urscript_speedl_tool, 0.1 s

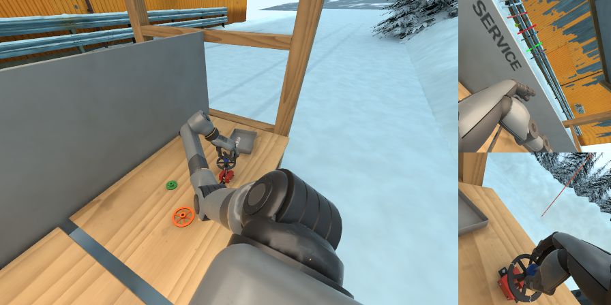R -10 561 623, 0 100 0, 99 0 -12, 31, tips 16 22 124, 26 70 124, 6 70 124, -13 40 66. L -577 78 -138, 18 -10 98, 93 -30 -20, 96, tips 17 13 122, 29 -106 123, 6 -107 125, -18 -107 121. Base. Head -62 41. Camera 706, 0 65 76, 100 0 0

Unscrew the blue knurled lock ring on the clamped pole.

speedl(in_tool([-0.016, -0.002, 0.001, 0.00, -0.03, 1.55]), a=5) # right
rq_move(177) # right
set_thumb([0.000, 0.000, 0.000]) # right
set_index([0.000, 0.000, 0.000]) # right
set_middle([0.000, 0.000, 0.000]) # right
set_ring([0.000, 0.000, 0.000]) # right
speedl(in_tool([0.000, 0.000, 0.000, 0.00, 0.00, 0.00]), a=5) # left
rq_move(0) # left
set_thumb([0.000, 0.000, 0.000]) # left
set_index([0.000, 0.000, 0.000]) # left
set_middle([0.000, 0.000, 0.000]) # left
set_ring([0.000, 0.000, 0.000]) # left
set_base([0.000, 0.000, 0.00])
set_head([0.00, 0.00])
